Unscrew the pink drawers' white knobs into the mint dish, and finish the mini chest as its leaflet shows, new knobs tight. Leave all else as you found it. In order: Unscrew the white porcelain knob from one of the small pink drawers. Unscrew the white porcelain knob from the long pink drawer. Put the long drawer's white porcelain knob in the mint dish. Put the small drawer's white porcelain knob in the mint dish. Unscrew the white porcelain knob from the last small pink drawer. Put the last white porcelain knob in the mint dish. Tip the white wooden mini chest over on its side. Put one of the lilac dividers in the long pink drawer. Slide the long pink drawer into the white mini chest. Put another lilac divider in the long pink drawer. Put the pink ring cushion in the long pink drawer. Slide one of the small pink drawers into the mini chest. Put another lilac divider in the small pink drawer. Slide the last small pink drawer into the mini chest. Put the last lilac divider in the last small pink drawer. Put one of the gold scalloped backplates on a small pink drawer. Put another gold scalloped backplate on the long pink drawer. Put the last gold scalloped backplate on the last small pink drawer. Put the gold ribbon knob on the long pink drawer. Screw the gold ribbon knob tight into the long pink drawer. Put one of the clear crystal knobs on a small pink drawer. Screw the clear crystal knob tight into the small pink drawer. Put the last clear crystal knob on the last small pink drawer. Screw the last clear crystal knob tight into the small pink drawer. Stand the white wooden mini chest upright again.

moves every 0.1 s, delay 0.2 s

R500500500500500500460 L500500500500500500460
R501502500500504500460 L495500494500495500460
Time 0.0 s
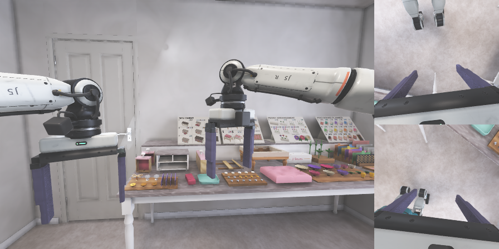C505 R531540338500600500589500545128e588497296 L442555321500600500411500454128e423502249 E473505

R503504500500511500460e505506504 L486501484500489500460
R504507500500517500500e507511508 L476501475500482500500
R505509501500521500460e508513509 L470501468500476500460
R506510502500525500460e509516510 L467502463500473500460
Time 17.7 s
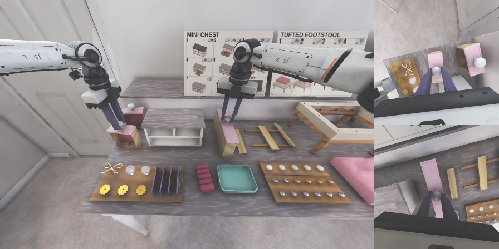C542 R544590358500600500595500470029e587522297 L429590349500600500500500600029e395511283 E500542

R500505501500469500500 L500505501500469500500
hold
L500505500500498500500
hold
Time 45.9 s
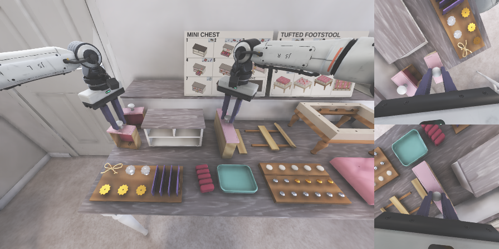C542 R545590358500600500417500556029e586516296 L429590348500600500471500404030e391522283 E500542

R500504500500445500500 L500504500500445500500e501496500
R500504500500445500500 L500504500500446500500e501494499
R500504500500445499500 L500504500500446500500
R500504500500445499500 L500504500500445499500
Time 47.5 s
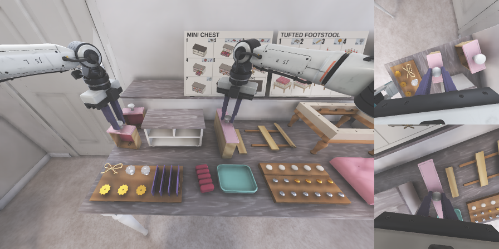C542 R544590358500600500593500463029e588524297 L428590348500600500508500600030e393516283 E500542

R500502500500462500500 L500502500499462500500e503494499
R500498501500484500500 L500498500500484500500
R500493501 L500493500
R500487500 L500487500
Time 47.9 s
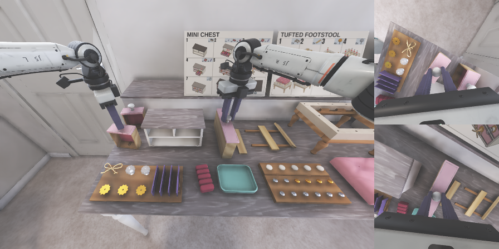C542 R544590358500600500594500534029e588525297 L428589348500600500440500580030e394513282 E500542

R500486500 L500486500
R500488500 L500488500
R500492500 L500493500
L501497500
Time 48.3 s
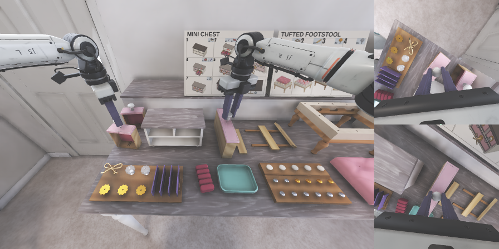C542 R545585358500600500593500537029e588523297 L428585348500600500437500578030e394511282 E500542

hold
L500500500
hold
hold
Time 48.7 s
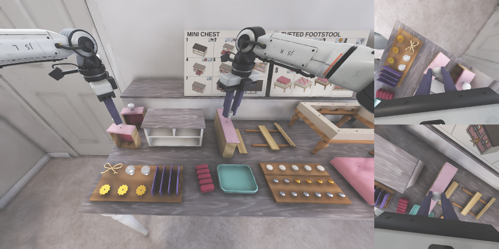C542 R545583358500600500593500537029e588522297 L429583348500600500437500578030e394510281 E500542

R499489493500497500500
R498480483500494500500e510486493
R497481468500493500500
R496490455500492500500
R495498449499492500500
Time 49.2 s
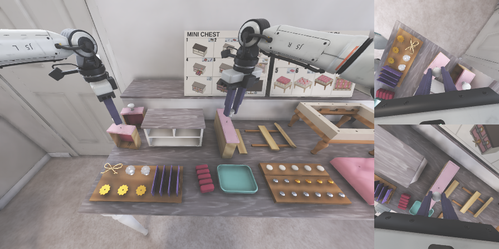C542 R544578353500600501590500543029e590520295 L429583348500600500437500578030e394511281 E500542

R495503447499493500500
R495509447499494500500
R495514449498494500500e518502487
R495521451498493500500
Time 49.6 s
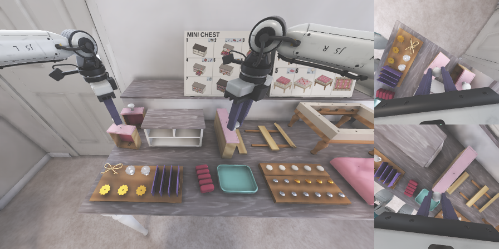C542 R542577330500600502585499553029e602518288 L429583348500600500437500578030e394511281 E500542

R495527455499493500500
R495534462499494500500
R496540470499494500500
R498538481499495500500
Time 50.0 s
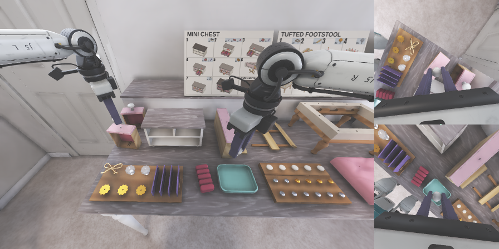C542 R540587310500600501579499561029e610520283 L429583348500600500437500578030e394510281 E500542

R499530491499496500500e501511502
R500517496
R500505499
hold
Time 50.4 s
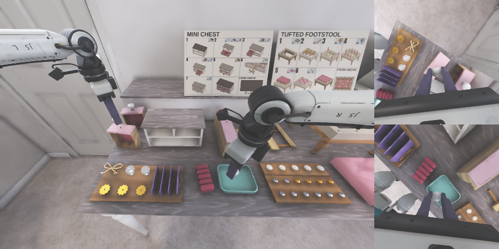C542 R539602302501600500575500567029e611527284 L429583348500600500437500578030e394510281 E500542

hold
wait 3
R500511500
R499522500500499501500
R499524500
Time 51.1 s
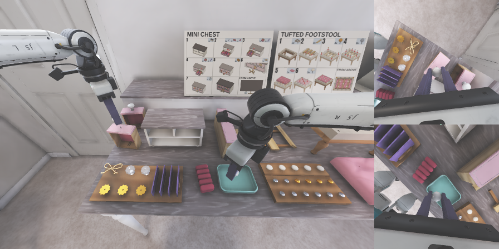C542 R539603302501600500575500567029e611527284 L429583348500600500437500578030e394510281 E500542

R500522500
R500520500
R500518500
R500511500
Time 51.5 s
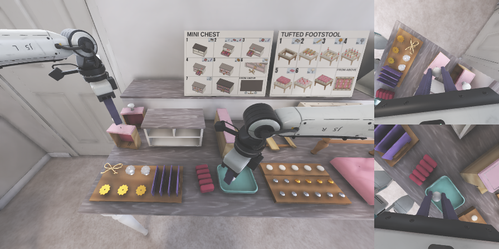C542 R539613302500600500574500567029e611532285 L429583348500600500437500578030e394510281 E500542

hold
hold
hold
R500500500500500500510
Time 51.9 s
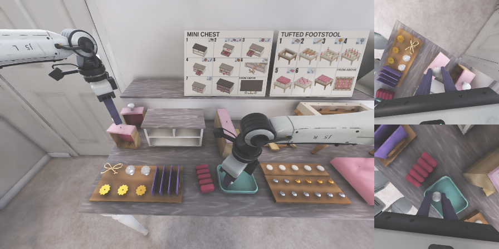C542 R539618302500600500574500567029e611535285 L429583348500600500437500578030e394510281 E500542

R500500500500500500509
hold
hold
hold
hold
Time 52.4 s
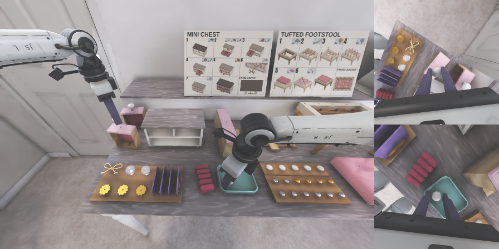C542 R539618302500600500574500567039e611535285 L429583348500600500437500578030e394510281 E500542

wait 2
R500489500 L500490500
R500478500 L500480500
R500474500 L500477500
R500477499e500485498 L500480500
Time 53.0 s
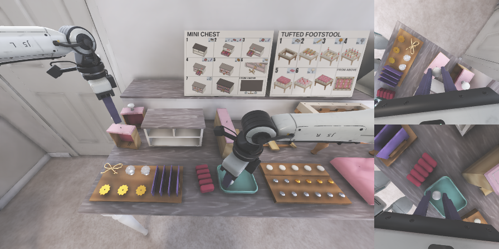C542 R539614302500600500574500567038e611534285 L429580348500600500437500578030e394510281 E500542

R500486500e499490499 L500487500
hold
R500500500
hold
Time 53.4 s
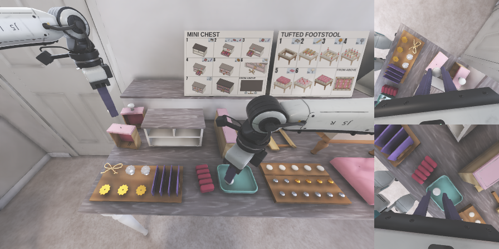C542 R539606302500600500574500567038e611529284 L428573348500600500437500578030e395507281 E500542

B500500499
B500500490
B500500474
L501500501 B500500457
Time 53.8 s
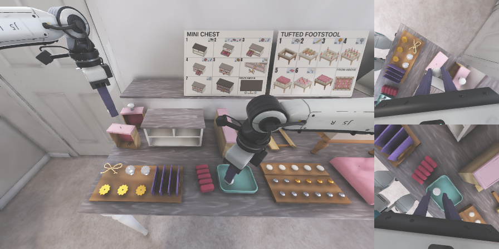C542 R539606302500600500574500567038e611529284 L429573348500600500437500578030e395507280 E500542

R501500500500501500500 L502500501 B500500445
R501500500 B500500441
B500500443
B500500452
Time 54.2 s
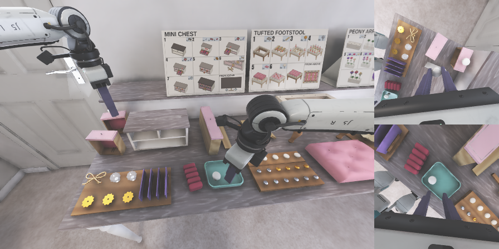C542 R539606302500600500575500567038e610529286 L429573348500600500437500578030e394507278 E500542

B500500467
B500500485
R499500500 L498500499
hold
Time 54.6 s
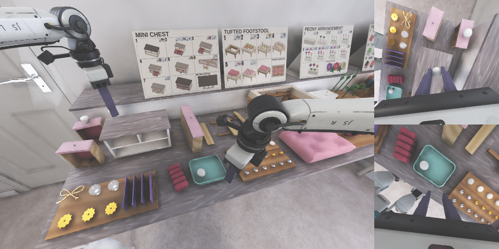C542 R539606302500600500575500567038e611529284 L429573348499600500437500578030e395507280 E500542

hold
hold
R506497501500502500500 L508489498500507500500
R511494501500504500500 L517480495500513500500
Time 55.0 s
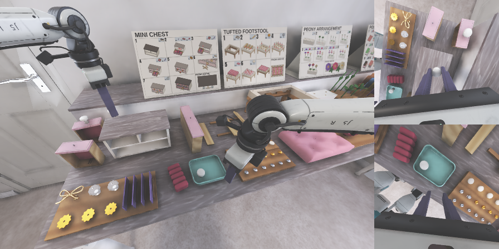C542 R539606302500600500575500567038e611529284 L428573348500600500437500578030e395507280 E500542

R516493501500505500500 L532481490500516500500
R518492501500506500500 L544488487500517500500
R521490502500508500500 L550494486500515500500
R524489503500509500500 L551497485499513500500
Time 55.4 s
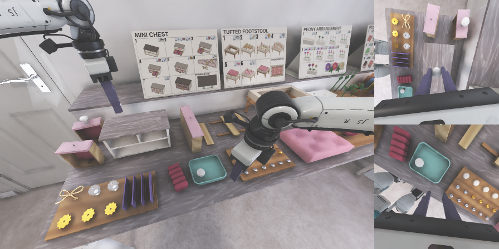C542 R545604303500600500579500562038e615529281 L439566345500600501454499589030e398504281 E500542

R525488503500509500500 L551500485499512500500
R525488503500509500500 L552502485500512499500
R526488502500509499500 L552504485500511499500
R526488502500509499500 L551506485500510499500
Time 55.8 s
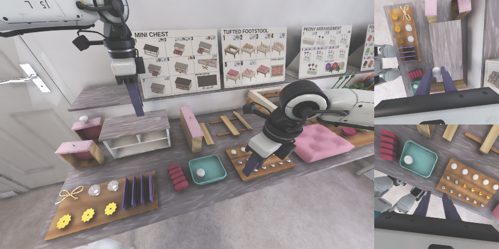C542 R555599304499600500586500551038e622528272 L462565339499600500473500596030e408501285 E500542

R526488503500509500500 L551508486500510500500e532497509
R526488503500509500500 L551510486500511500500e534499509
R526488502500509499500 L550513486500511499500e534502509
R525488502499509499500 L549516486500511499500
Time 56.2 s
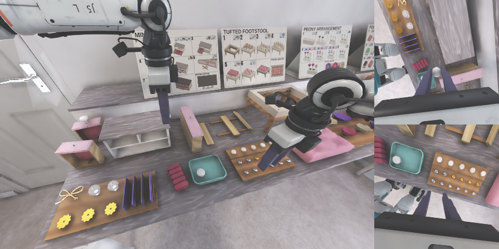C542 R567593305499600500593500538038e628528263 L485568332499600500489500599030e421500290 E500542

R525488503499509500500 L547519487500511499500
R526488503500509500500 L546522487500511499500
R526488503500509499500 L544527487500512499500
R526488503500509499500 L541532489501512499500
